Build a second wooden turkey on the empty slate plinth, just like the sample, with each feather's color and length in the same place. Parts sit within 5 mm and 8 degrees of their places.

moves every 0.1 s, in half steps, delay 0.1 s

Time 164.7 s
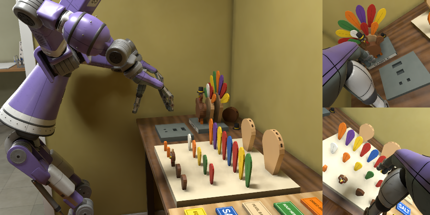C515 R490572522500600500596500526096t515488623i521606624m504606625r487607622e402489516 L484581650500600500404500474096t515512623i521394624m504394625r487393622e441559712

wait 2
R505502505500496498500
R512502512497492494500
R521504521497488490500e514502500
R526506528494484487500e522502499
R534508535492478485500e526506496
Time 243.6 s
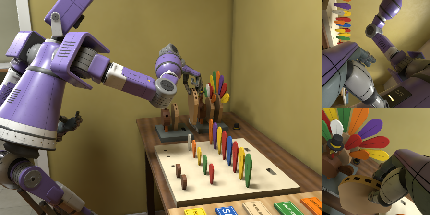C515 R534585641507600501598493516013t515532625i523560626m507560625r490543555e498570568 L391598602496430428401496509096t515512623i521394624m504394625r487393622e311600604

R462534542
R481536521
R493524507
hold
R500498500
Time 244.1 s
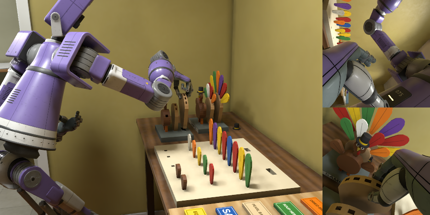C515 R525594652507600501598493516013t515532625i523560626m507560625r490543555e494575577 L391598602496430428401495509096t515512623i521394624m504394625r487393622e311600604

hold
hold
R500506500502500502500
R500510500502502502500
R500512500500502502500
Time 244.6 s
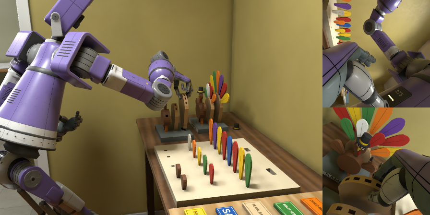C515 R525594652506600501598494516013t515532625i523560626m507560625r490543555e494576577 L391598602496430428401495509096t515512623i521394624m504394625r487393622e311600604

R500512500500502502500
R500512500
R500508500
hold
hold
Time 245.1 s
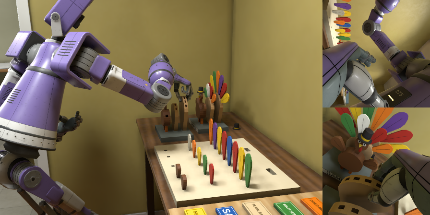C515 R525597652505600502599495515013t515532625i523560626m507560625r490543555e493577576 L391598602496430428401495509096t515512623i521394624m504394625r487393622e311600604

hold
R500506500e503496495
R500512500
R500514500
R500514500t502516495i499492497m499493497
Rt501505499i500497499m500498499
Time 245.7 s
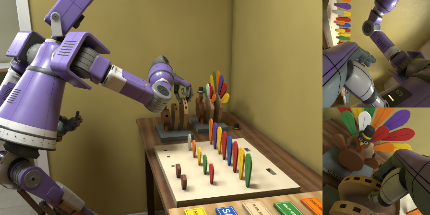C515 R525600652505600502599495515013t515532625i523560626m507560625r490543555e493577575 L391598602496430428401495509096t515512623i521394624m504394625r487393622e311600604

Rt500499500i500501500m500501500
R500502498500500500500t500499500i500501500m500501500
Rt500498500i499502500m500502500
R500500500t500498500i500502500m500502500
Rt500495500i500507500m500505500r500499502
